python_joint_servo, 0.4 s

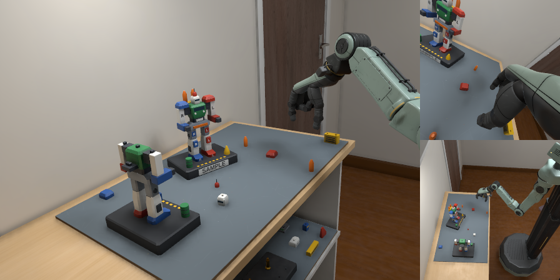R joints 33 10 114 11 -86 -9, 561 -235 127, 6 5 -100, 94 -34 3, 51, tips 19 8 149, 19 104 150, 7 53 90, -13 49 79. Torso joints 693. Base. Camera 137 724 476, 61 -71 -36, -78 -62 -8
arm.servo_j([0.574, 0.172, 1.984, 0.198, -1.499, -0.155])
arm.gripper.move(0.051)
arm.move_thumb(0.019, 0.008, 0.149)
arm.move_index(0.019, 0.104, 0.150)
arm.move_middle(0.007, 0.053, 0.090)
arm.move_ring(-0.013, 0.049, 0.079)
torso.move(0.693)
base.move(0.000, 0.000, 0.000)

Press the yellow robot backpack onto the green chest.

arm.servo_j([0.806, 0.246, 1.796, 0.383, -1.469, -0.548])
arm.move_thumb(0.020, 0.008, 0.149)
